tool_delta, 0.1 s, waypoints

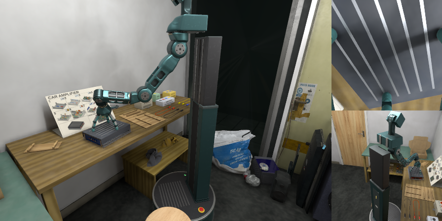R -404 508 1050, 0 100 0, 14 0 -99, 148, tips 0 -84 153, 73 42 152, -73 42 153. Base. Camera 1422, 0 35 94, 100 0 0

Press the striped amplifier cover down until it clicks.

R500500495500500500500t500500499i499500500m500500499 B500500500
